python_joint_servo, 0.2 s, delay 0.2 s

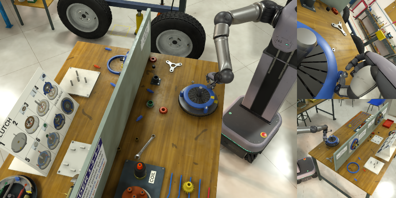R joints 98 28 54 84 96 99 -8, 470 -190 77, -2 -5 -100, -51 -86 5, 12, tips 15 22 90, 15 57 92, 5 37 62, -8 34 55. Torso joints 798. Base. Camera 1463 282 1244, -46 -43 -78, -69 73 0
arm.servo_j([1.719, 0.489, 0.942, 1.470, 1.676, 1.725, -0.135])
arm.gripper.move(0.012)
arm.move_thumb(0.015, 0.022, 0.090)
arm.move_index(0.015, 0.057, 0.092)
arm.move_middle(0.005, 0.037, 0.062)
arm.move_ring(-0.008, 0.034, 0.055)
torso.move(0.798)
base.move(0.000, 0.000, 0.000)

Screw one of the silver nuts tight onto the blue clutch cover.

arm.servo_j([1.908, 0.652, 0.749, 1.981, 1.069, 1.417, -0.673])
arm.move_ring(-0.009, 0.034, 0.055)
